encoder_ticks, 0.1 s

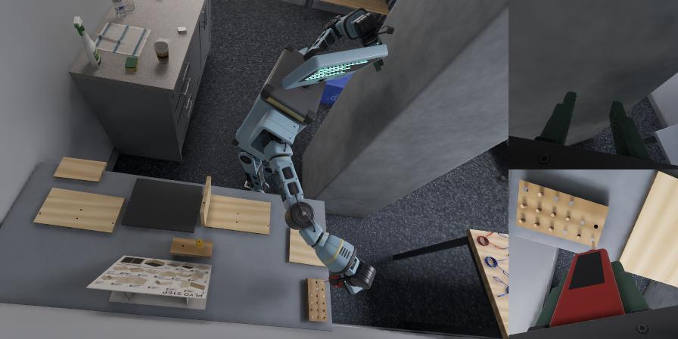R joints 88 58 -75 44 -98 86 -61, 509 -626 959, -1 0 -100, -72 69 0, 42. L joints 151 75 -80 130 99 -90 50, 354 304 1367, 76 -13 -64, -17 -99 0, 40. Torso joints 494. Base. Camera 36 -900 2058, -5 50 -87, 92 35 15
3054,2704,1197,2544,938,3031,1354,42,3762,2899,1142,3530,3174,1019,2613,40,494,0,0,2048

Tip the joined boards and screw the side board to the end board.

3054,2696,1197,2530,936,3028,1348,32,3762,2900,1143,3531,3175,1018,2612,40,494,0,0,2048
